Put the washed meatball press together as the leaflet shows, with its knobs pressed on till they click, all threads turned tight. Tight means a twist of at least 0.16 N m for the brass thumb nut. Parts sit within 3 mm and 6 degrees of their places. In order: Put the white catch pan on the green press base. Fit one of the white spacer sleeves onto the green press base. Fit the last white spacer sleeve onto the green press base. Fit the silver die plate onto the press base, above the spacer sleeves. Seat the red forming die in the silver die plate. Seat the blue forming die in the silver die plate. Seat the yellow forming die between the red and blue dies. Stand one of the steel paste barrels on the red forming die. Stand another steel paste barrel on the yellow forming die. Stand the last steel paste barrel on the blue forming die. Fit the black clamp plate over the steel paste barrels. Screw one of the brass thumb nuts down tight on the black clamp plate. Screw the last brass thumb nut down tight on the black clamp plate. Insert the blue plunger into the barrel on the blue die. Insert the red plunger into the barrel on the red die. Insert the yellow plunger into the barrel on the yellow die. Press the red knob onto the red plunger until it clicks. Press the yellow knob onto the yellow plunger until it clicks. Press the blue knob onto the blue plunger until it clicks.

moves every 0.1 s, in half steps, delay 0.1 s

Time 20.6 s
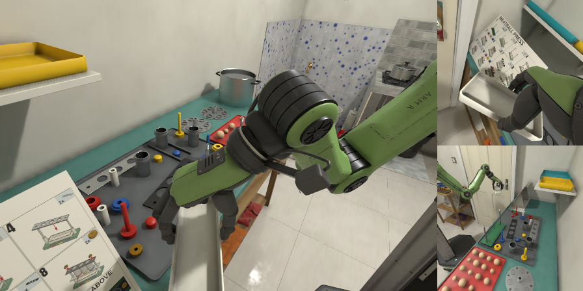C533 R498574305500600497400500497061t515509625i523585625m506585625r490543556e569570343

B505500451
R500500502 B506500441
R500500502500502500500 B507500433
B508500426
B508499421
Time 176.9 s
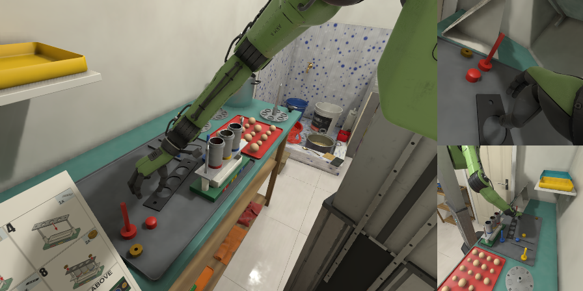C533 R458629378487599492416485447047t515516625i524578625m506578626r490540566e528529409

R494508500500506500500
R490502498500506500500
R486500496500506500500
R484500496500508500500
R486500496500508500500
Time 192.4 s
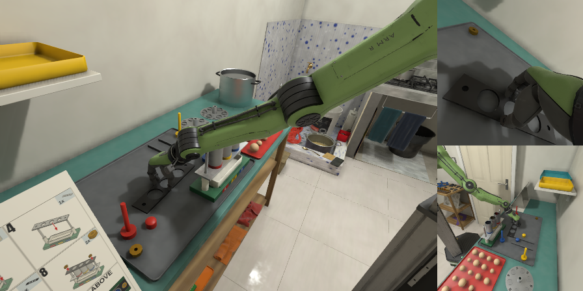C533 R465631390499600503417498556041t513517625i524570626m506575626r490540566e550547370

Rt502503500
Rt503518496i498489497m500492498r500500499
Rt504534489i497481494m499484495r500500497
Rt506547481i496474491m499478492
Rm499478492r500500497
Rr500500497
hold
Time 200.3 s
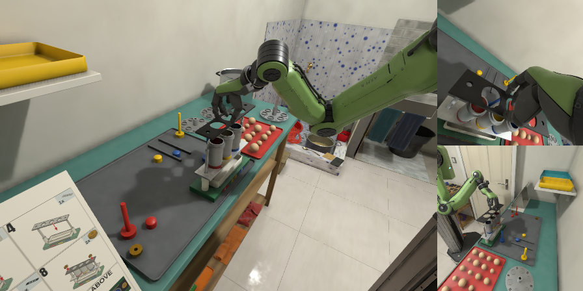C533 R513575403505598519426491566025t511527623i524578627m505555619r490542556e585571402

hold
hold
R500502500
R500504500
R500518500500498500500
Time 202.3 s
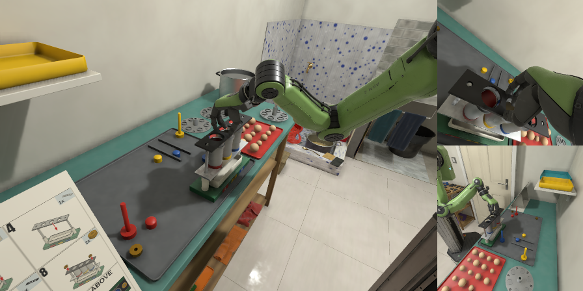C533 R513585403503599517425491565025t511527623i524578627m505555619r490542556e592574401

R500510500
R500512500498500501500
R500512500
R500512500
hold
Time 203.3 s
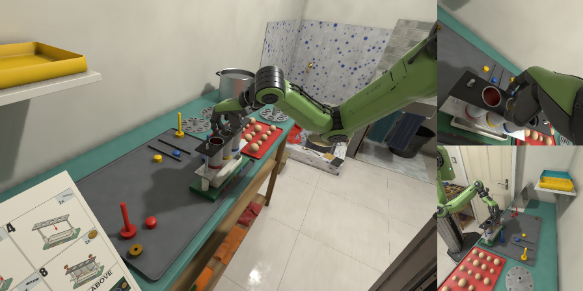C533 R513588403502599516425491565024t510528623i524579627m505555619r490542556e594574401

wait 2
Rt508535485i497467491r500501500
R500504500t507530488i497470492m500503501
R500506500t505511497i498484496m501513504r500499504
R500508500t504490501i498499498m501523505r500499505
Rt504484501i498504498m501523504r500497507
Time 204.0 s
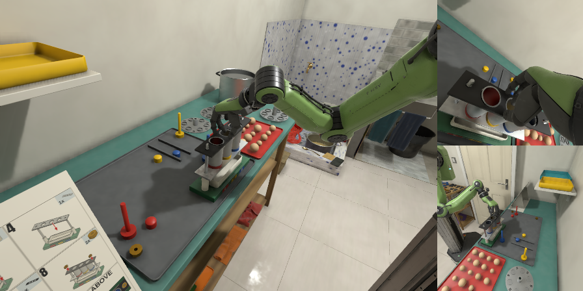C533 R513588403502599516425491565026t511527623i525578627m505559621r490543557e594574401

Rt504482501i499505499m500515502r500498507
Rt505482501i500506499r500499505
Rt502490501i500503500
Rt500500501i500500501
Rt499504500i500499500
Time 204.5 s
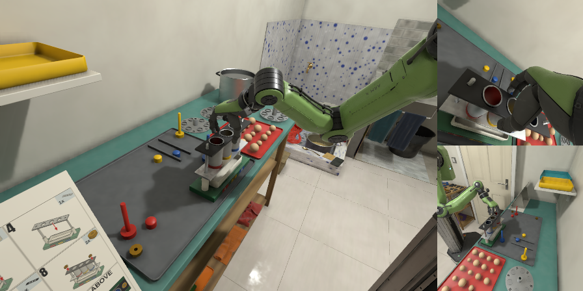C533 R513589403502599516425491565061t516507624i524583625m506582625r490540566e594575401

Ri500499500
R500492500
R500482500502500499500
R499474498
R499470498503500498500
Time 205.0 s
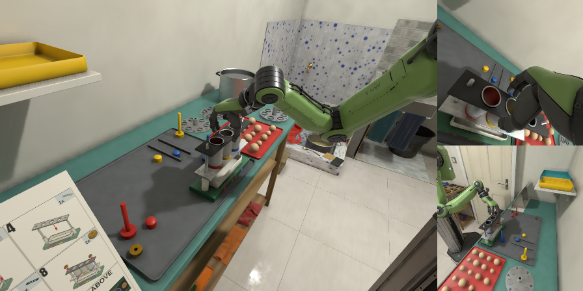C533 R513587403503599517425491565056t515511624i524583625m506582625r490540566e592574401

R500476500
R500488500
hold
hold
R500476500500504500500t500505500i500495500m500495500
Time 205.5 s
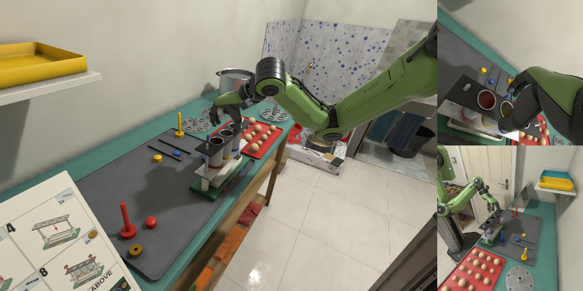C533 R513583403503598518424491565056t515511624i524583625m506582625r490540566e590573401

R500448500501506502500
R499428498509498506500i500495500m500495500
R498426494513486508500t500504500i500496500m500496500
R488452482511476505500t500504500i500498500m500498500
R470488467504470499500t501518497i499491499m500492498r500500498
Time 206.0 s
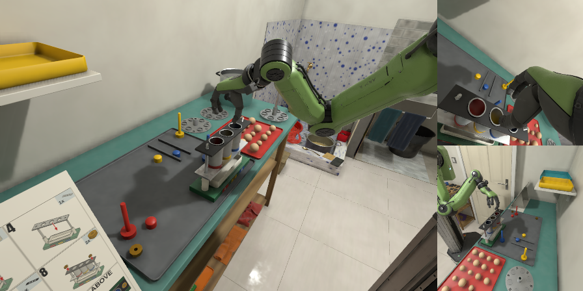C533 R512570403499597522424485563046t516516624i524577625m506576625r490540566e585570403

R453528452497470492500t500503500i500498500m500498500r499500500
R444550444490470490500t501515497i500492499m500492498r500500498
R444560436489470488500t499492501i501504500m500504501r500500501
R448558431490470490500
R452554424490470492500i500505501
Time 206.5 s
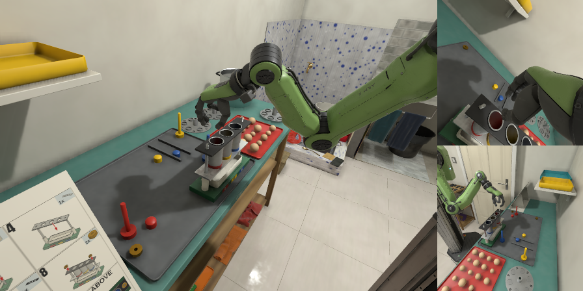C533 R501576391500598520409492541026t516529623i523570625m506569624r490540565e578577390

R454550420491470494500
R455546417491470494500
R458544415492470496500
R463536418493472497500
R470532421494474499500
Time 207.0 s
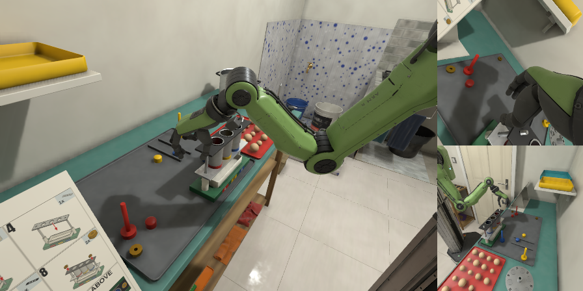C533 R489589370502599512401500515041t515519624i524575626m506575625r490540566e573581370

R476524429494478499500
R479520437494482499500
R482514449496486501500
R489512459497488502500
R496506476
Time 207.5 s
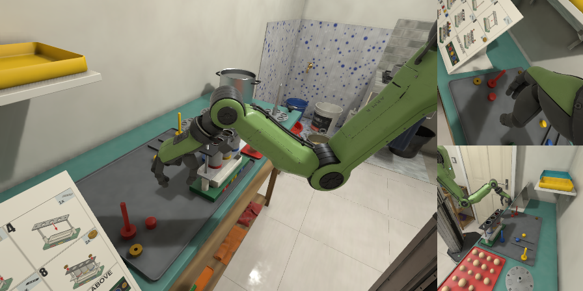C533 R483596353502600507400502496041t515519624i524575626m506575625r490540566e570581357

R499502491
R499500498500500500500
hold
hold
B508500498
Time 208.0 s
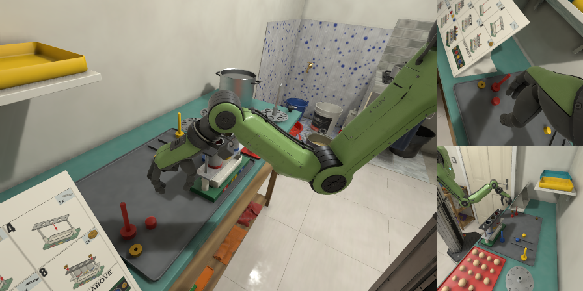C533 R482596350501600507400501493041t515519624i524575626m506575625r490540566e570582355

B521500495
B536500491
B548499487
B558499484
B562499484
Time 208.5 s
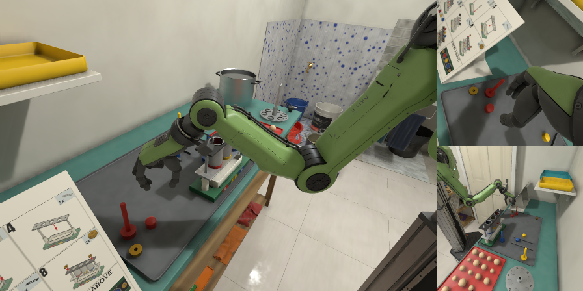C533 R467596354501600507400501496041t515519624i524575626m506575625r490540566e552582356

R500500500 B562499486
B558499486
B551499488
B539499491
B525500494
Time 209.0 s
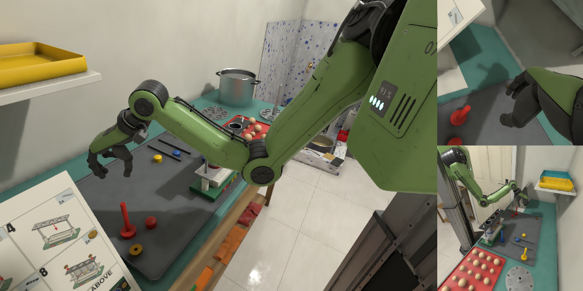C533 R442597361501600507400501500041t515519624i524575626m506575625r490540566e530582359

hold
hold
hold
hold
hold
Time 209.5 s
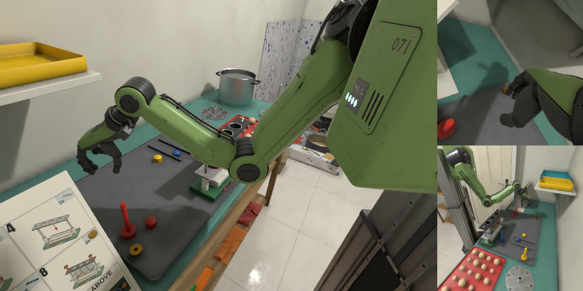C533 R437596363501600507400501501041t515519624i524575626m506575625r490540566e524582360

hold
hold
hold
R481510502500502500500
R457524507498504501500
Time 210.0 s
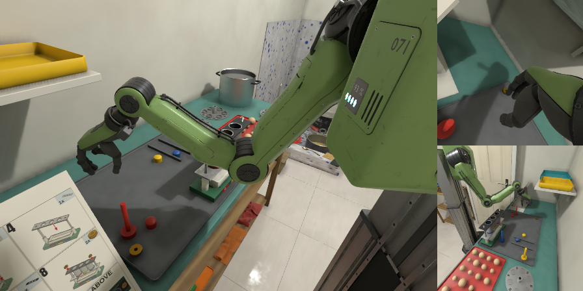C533 R436596363501600507400501501041t515519624i524575626m506575625r490540566e524582360

R439536511497504500500
R430542513498506501500
R425548515497506503500
R424554518497508503500
R430556519497508503500
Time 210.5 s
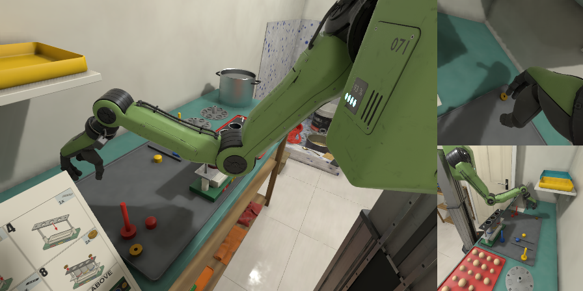C533 R421606366501600505400501505041t515519624i524575626m506575625r490540566e515576361

R438554519497508503500
R450550518497508503500
R460544517497508503500
R470536514497508503500
R479530512497506503500
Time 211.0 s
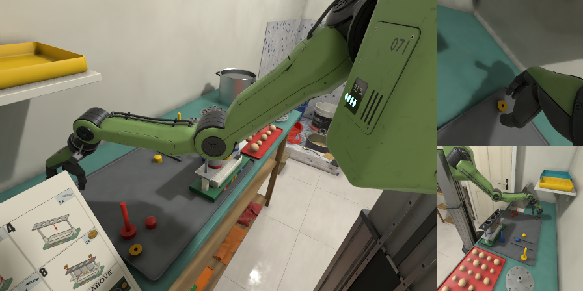C533 R406620370501600501401500513041t515519624i524575626m506575625r490540566e502565363

R488518507
hold
hold
R503500500500500500500
R501502502
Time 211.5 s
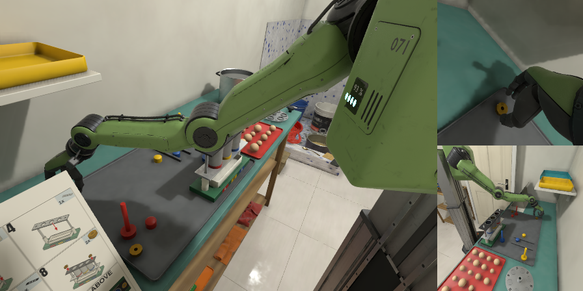C533 R403623371500600500401500515041t515519624i524575626m506575625r490540566e500563364

R500518500
R497534500
R499540498
R500530500
R500516500
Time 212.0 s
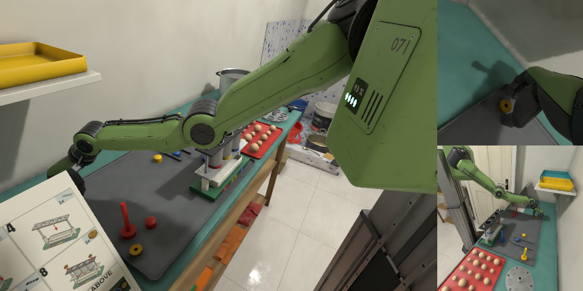C533 R403629372500600500401500515041t515519624i524575626m506575625r490540566e498560364

R502506499
hold
hold
Rt500504500i500495499m500496500
Rt500505500i500494499
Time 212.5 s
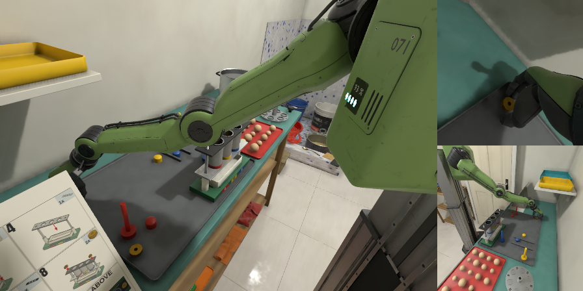C533 R404631371500600500401500515041t515519624i524575626m506575625r490540566e497559364

Ri500495500m500496500
Rt500504500i500496500m500496500
Ri500497500m500496500
Rt500503500i500496500m500496500
Rt500503500i500496500m500496500
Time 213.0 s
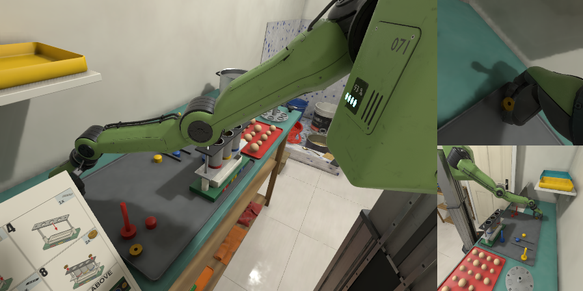C533 R403631371500600500401500515028t515525624i524567625m506568625r490540566e497559364

Rt500503500i500496500m500496500
Rt500499500i500501500m500498500
Rt500506499i500498499m500498499
Rt501513497i499495499m500496498r500500497
Rt501518495i499492498m500493497
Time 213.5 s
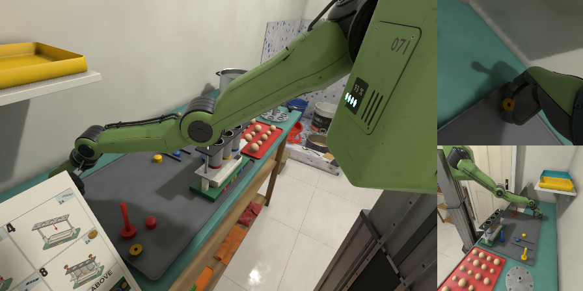C533 R404631371500600500401500515025t515525624i524566625m506566625r490540566e497559364

Rr500500497
Ri499491498m500491497r500500497
hold
Rr500500497
Rr500501497
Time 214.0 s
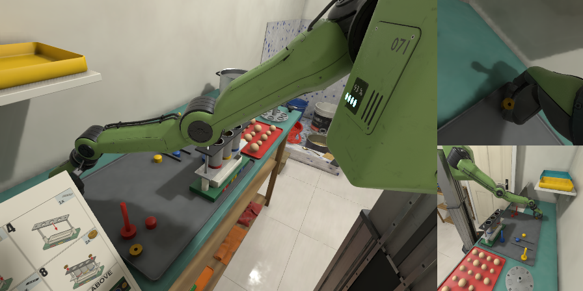C533 R404631371500600500401500515022t515528624i524564625m506566625r490540561e497559364

R500498500
R500482500r500501497
R500464500
R508444501
R521430501500502500500r500501499
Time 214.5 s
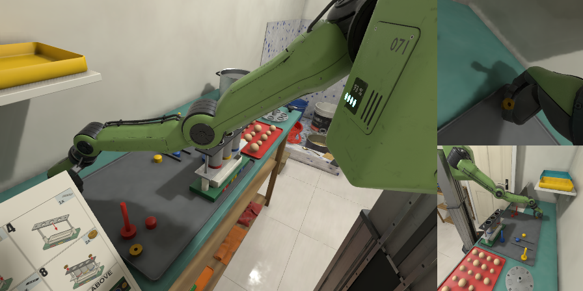C533 R403628371500600500401500515022t515528624i524564625m506565625r490541557e499561364

R541422500
R557422497500502500500
R567426494500502500500
R569432493
R566442492499502498500
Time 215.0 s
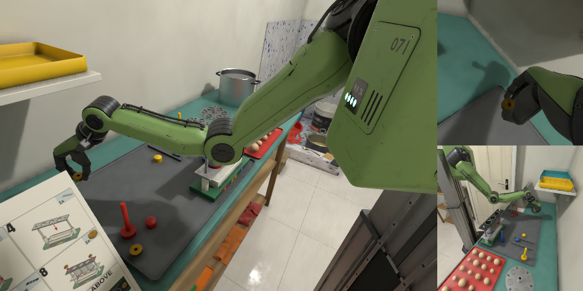C533 R415609371499600500401499517022t515528624i524564625m506565625r490542556e511573364

R561452492t502516496r500501500
R552462494
R540470495
R523482497
R509494498
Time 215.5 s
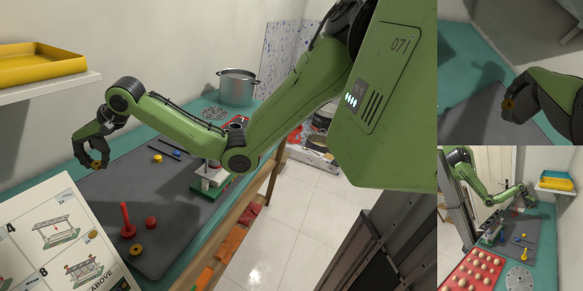C533 R429597369499600500402499518022t515528624i524564625m506565625r490543556e520579365

R500500500500500500500
hold
hold
B496500492
B487500477
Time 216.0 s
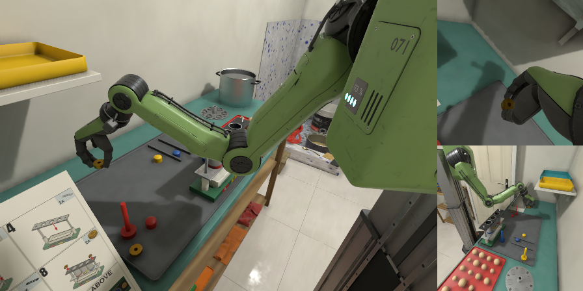C533 R430596369500600500402500518022t515528624i524564625m506565625r490543556e521579365

R504498502 B477501458
B470501444
B466502438
R503498500500500500500 B467502441
B472501450
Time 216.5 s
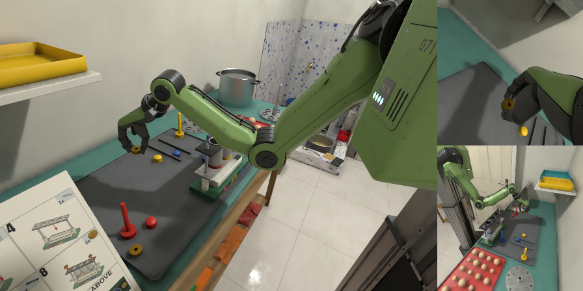C533 R453596390500600500406500533022t515528624i524564625m506565625r490543556e541579371

R496500499 B481501465
R494500498 B491500483
hold
R493504500
R496502499
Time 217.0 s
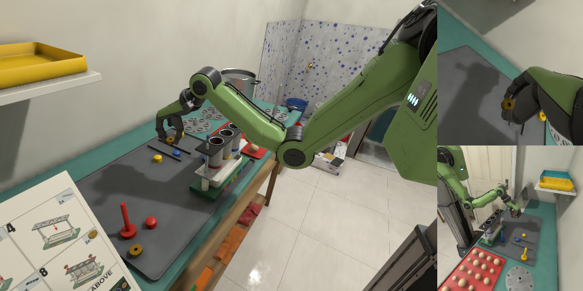C533 R471596402500600500410500543022t515528624i524564625m506565625r490543556e556579374

hold
hold
hold
hold
hold
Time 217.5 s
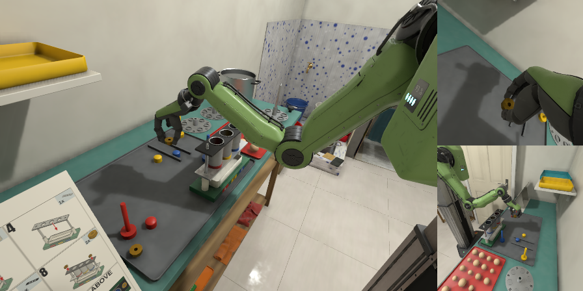C533 R470596402500600500410500543022t515528624i524564625m506565625r490543556e556579374

hold
hold
R500476500
R502454497
R519442487
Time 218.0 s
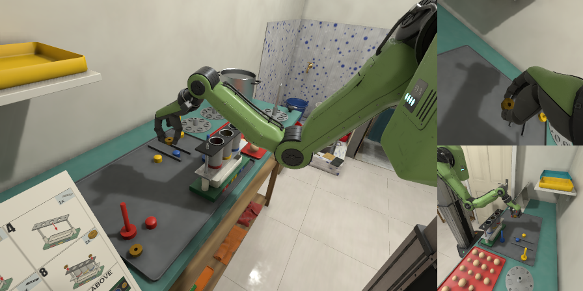C533 R470595402500600500410500543022t515528624i524564625m506565625r490543556e556579374

R543450471500498500500
R565462461500496500500
R576474456500496500500
R577482454498496499500
R572484458498496499500
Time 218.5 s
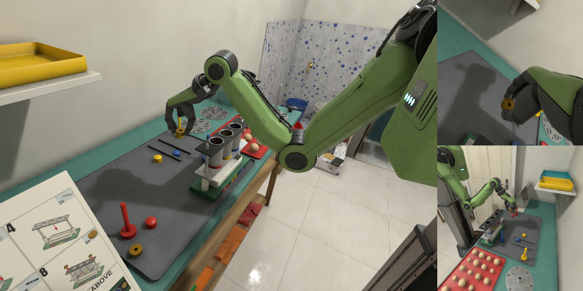C533 R482583395499600501409499541022t515528624i524564625m506565625r490543556e559581372

R562488465498496499500
R554490470500496500500
R544492477
R536492481500498497500
R520496490t503516495i499492497m499493497
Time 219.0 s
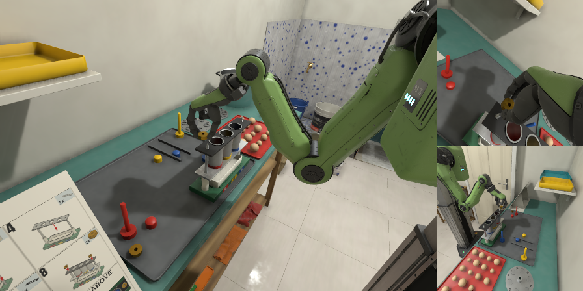C533 R498580386499600500408499538022t515528624i524564625m506565625r490543556e569586367

hold
R500500500500500500500
hold
hold
R500500500
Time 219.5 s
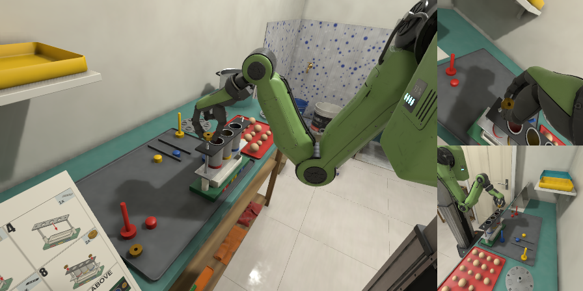C533 R500580385500600500407500538022t517528624i524564625m506565625r490543556e569586366

R498504499
R498510499498502499500
R500512500t500516496m500493498
R500512500497504500500
R500512500
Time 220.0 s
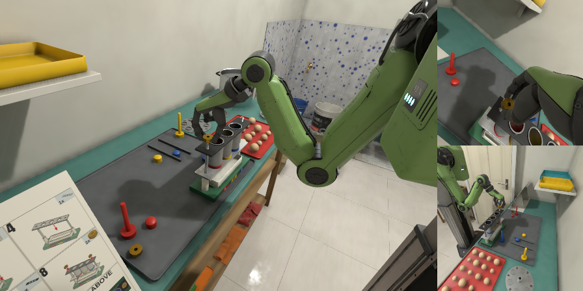C533 R500582385500600499408501539022t516528624i524564625m506565625r490543556e570586366

R500512500
R500512500
R500510500
R500512500
R500512500
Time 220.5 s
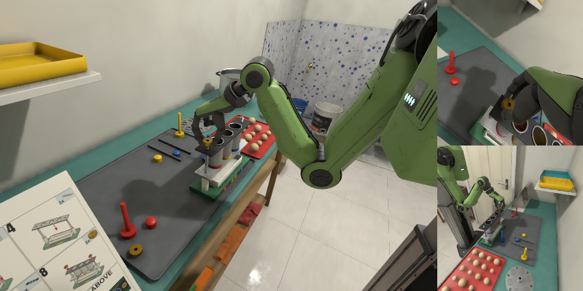C533 R500585385500600498408500540022t515528624i524564625m506565625r490543556e573587365

R501512498
R500508500
hold
R500500500
hold
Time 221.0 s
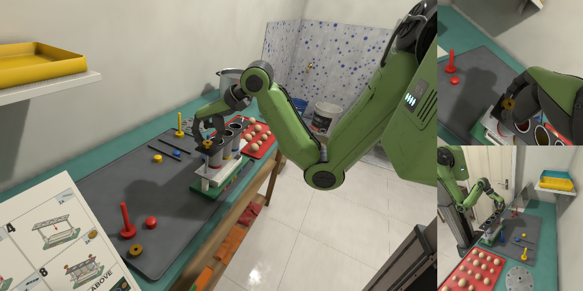C533 R500586385499600498408500540022t515528624i524564625m506565625r490543556e574588365

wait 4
Rt501511497i499494498m500495498
Rt500503500i500499500m500499500
Rt500499500i500501500m500501500
Rt500498500i500502500m500502500
Rt500497500i500503500m500504500
Rt500495500i500506500m500505500r500499501
Rr500498505
Rr500499505
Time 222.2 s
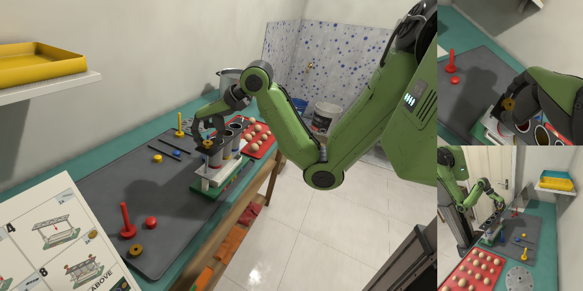C533 R500586385500600498408500540030t515524625i524568625m506570625r490543556e574588365

Rt500499500i499502500r500499505
Rr500499505
Rr500499504
Rr500499503
hold
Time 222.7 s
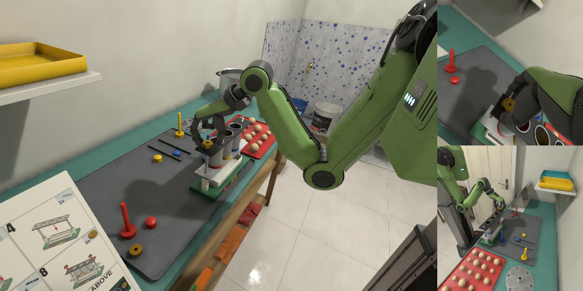C533 R500586385500600498408500540036t515521624i523572625m506572625r490541565e574588365

R500502500503496500500
R498502506r500500501
R492502519503504500500
R484500523
R477500501500496500500
